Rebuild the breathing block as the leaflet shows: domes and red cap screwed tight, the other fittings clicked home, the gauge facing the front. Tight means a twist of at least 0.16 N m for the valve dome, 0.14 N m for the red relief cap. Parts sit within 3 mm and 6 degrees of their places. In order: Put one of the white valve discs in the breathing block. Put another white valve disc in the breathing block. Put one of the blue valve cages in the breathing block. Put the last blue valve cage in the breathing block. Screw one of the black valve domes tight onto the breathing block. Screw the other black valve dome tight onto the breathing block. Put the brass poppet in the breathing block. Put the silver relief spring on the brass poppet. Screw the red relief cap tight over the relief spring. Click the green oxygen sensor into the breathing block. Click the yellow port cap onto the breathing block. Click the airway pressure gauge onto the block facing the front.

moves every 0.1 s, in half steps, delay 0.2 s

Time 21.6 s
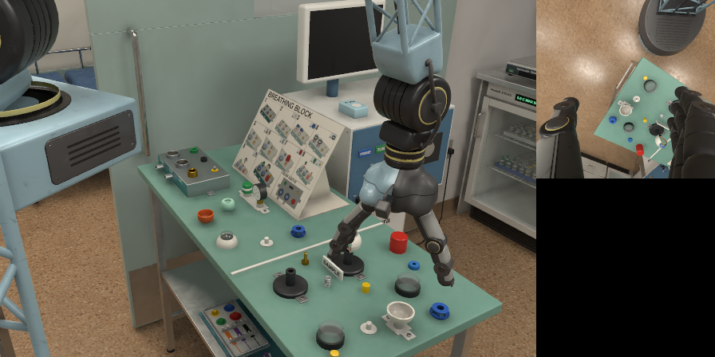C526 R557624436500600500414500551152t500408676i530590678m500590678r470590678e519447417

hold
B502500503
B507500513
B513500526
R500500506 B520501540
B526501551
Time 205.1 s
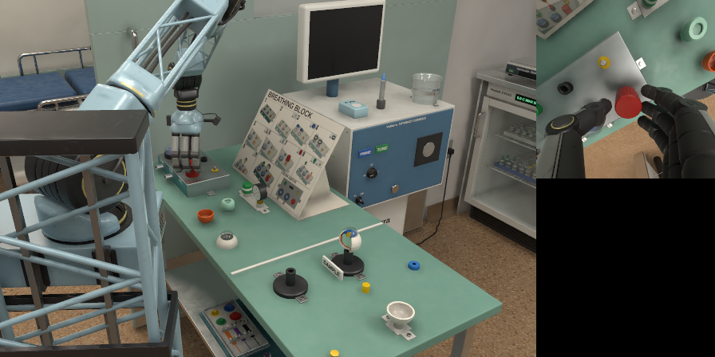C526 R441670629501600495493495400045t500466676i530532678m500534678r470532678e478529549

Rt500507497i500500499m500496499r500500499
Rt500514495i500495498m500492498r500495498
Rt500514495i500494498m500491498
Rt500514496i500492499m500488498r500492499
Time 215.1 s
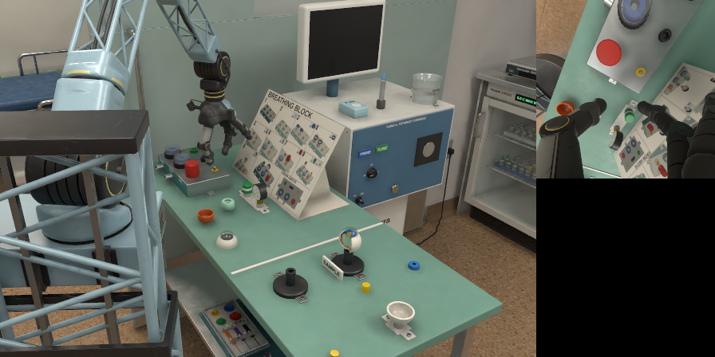C526 R465659624502600504545495589050t500457676i530625657m500530678r470625657e436507546

R520506493500408502500i500500499m500499500r500500501
R522508493500408502500t500506499m500501500
R522510495500408500500i500499500m500496499r500499501
R522510493500408500500t500511497i500498501m500485495r500495504
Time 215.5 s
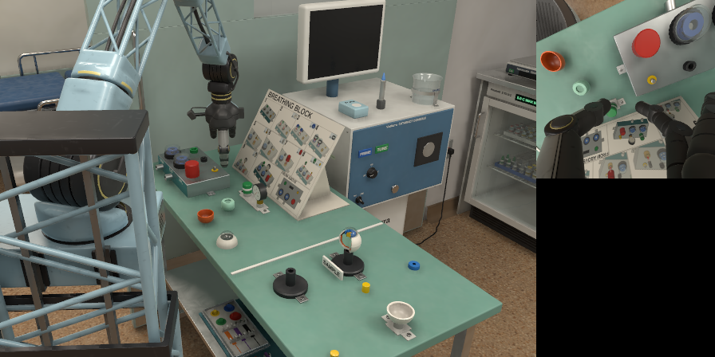C526 R469661622499600504481495598039t500463676i530624657m500526677r470624657e450507543

R520510493500406500500t500501500i500505496m500502500r500501499
R524512493500406500500t500500501i500503497r500504496
R524514493500408500500i500504497r500505496
R524514493500408500500i500505496r500505496e555522491
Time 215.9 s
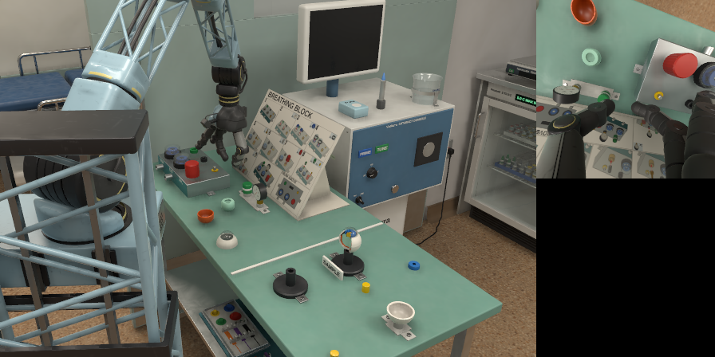C526 R474662621497600503425496566025t500471674i530617663m500519675r470619662e463510540

R524514493500412500500i500505496r500504496
R524516493500418500500i500505496r500502498
R528518494500434500500r500502498
R533524490500454500500
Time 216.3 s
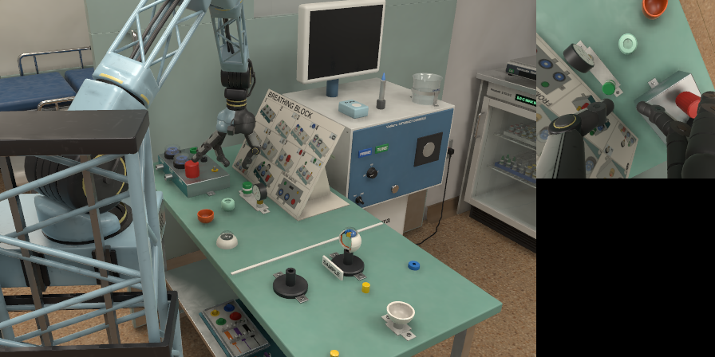C526 R478665620496600501400496508038t500468676i530622659m500529678r470623658e474514538

R533522490500476500500i500501499
R525520491i500501499
R516514495
R508508496500500500500r500503497
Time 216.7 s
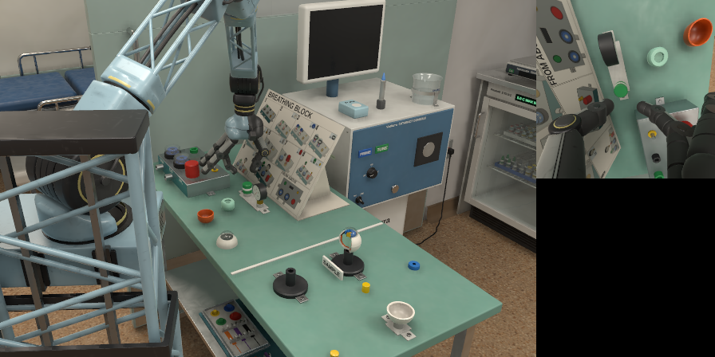C526 R485670618496600499404496473038t500468676i530624658m500529678r470623659e483519537

R504502498
hold
hold
hold
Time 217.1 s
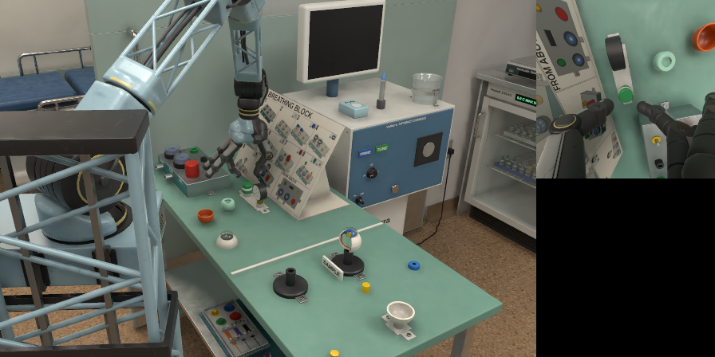C526 R487671618496600499404496472038t500468676i530625657m500529678r470622659e484520537

R498506500
R498514500
R500524500
R500528500
R500530498
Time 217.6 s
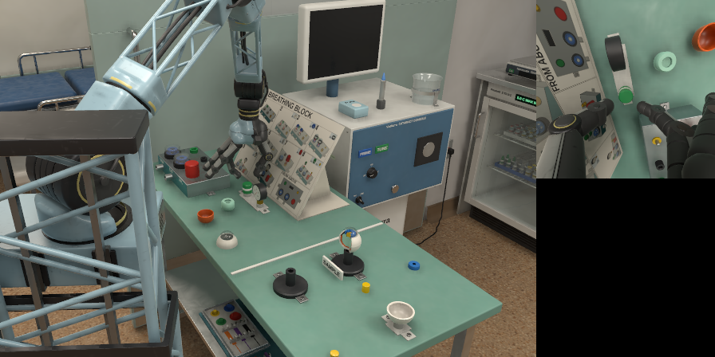C526 R487673618496600499404496472038t500468676i530625657m500529678r470622659e485521537

R500530500
R500528500
R500524500
R500514500
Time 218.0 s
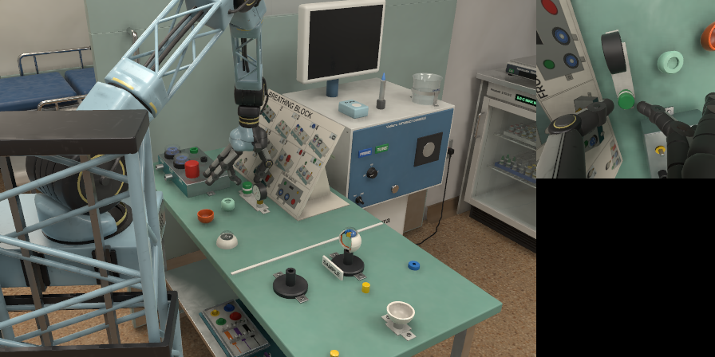C526 R487678618496600499404496472038t500468676i530625657m500529678r470622659e485524540

R500508500
hold
hold
hold
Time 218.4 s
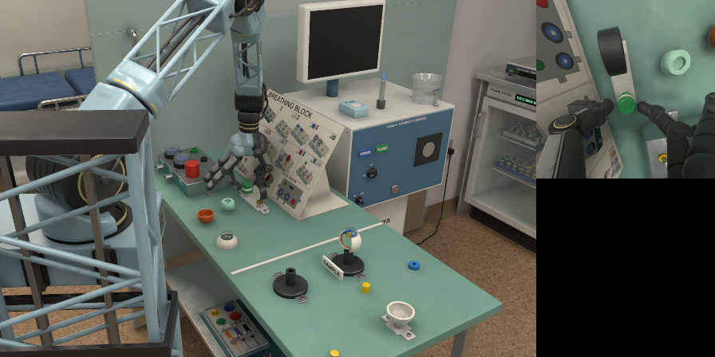C526 R487682618496600499404496472038t500468676i530625657m500529678r470622659e486527541

Rt500502500m500499501r500502498
Rt500505500m500496501
Rt500505500m500492500
Rt500505500m500495500r500503497
Rt500505500m500494500
Rt500505500m500499500
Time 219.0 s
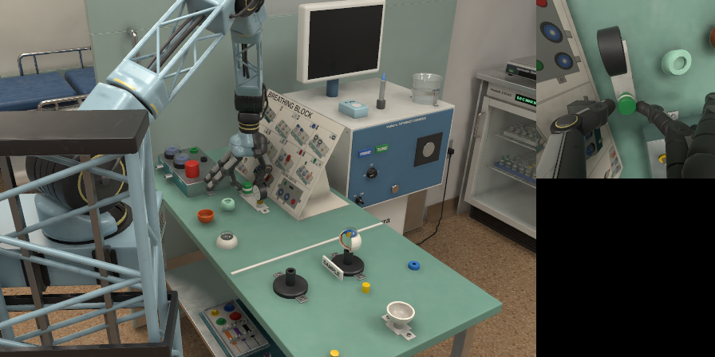C526 R487682618496600499404496472032t500471676i530625657m500526678r470621660e486527541

Rt500506498i500499501m500490497
Rt500519492i500495504m500469486r500501499
Rt500531485i500493506m500452472r500497503
Rt500534482i500493506m500448467r500493505
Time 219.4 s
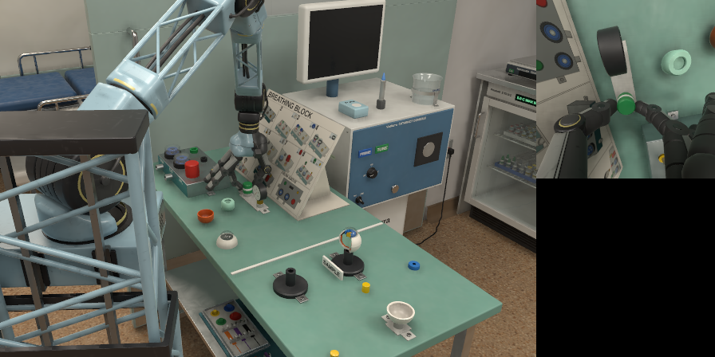C526 R487682618496600499404496472026t500475676i530625657m500524679r470621661e486527541

Rt500534482i500492506m500448467r500492506
Ri500492506r500492505
Rt500533483i500492506r500492505
Ri500492505r500492505
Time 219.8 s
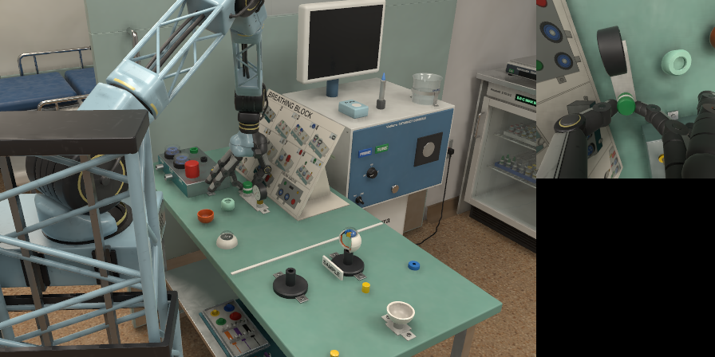C526 R487682618496600499404496472021t500477675i530617663m500522677r470614666e486527541

Ri500492505r500492505
Ri500493504r500492505
R500494498i500493504
R500484498
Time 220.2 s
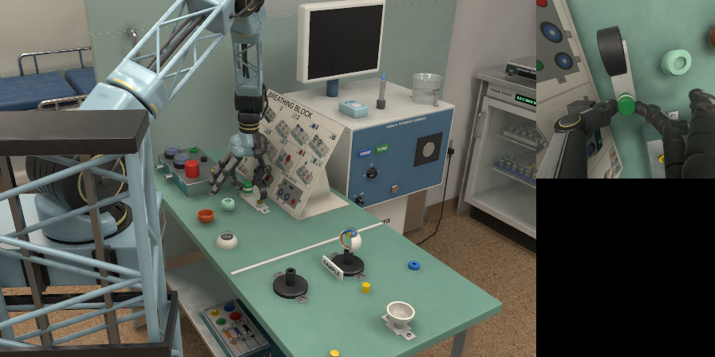C526 R487682618496600499404496472021t500477674i530607670m500522677r470605671e486527541

R498466502500502500500i500495503
R496450508500508500500
R487444519500524500500
R476446533500546500500
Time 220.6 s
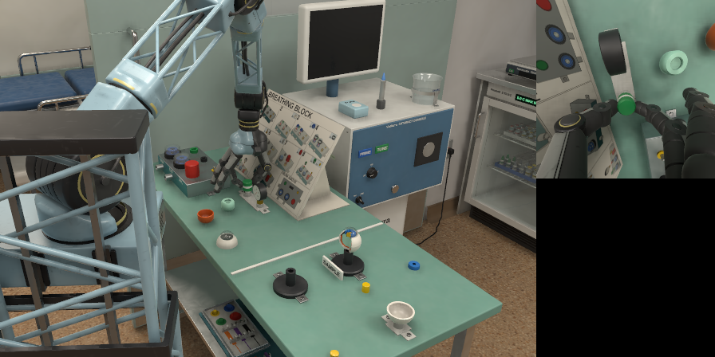C526 R487679618496600499404496472021t500477674i530600674m500522677r470599675e485525540

R467454544500566500500
R461462552500580500500
R461468550498588500500
R459474548498590500500
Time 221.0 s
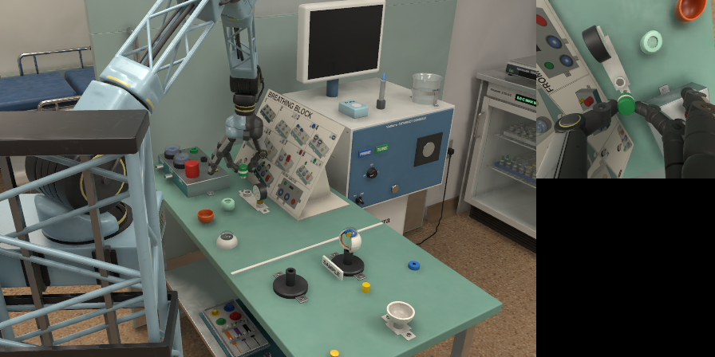C526 R483669623496600501400496501021t500477674i530599675m500522677r470599675e478519540

R461478546500590498500
R461482544500588498500
R462484542500588500500
R464488542500590500500
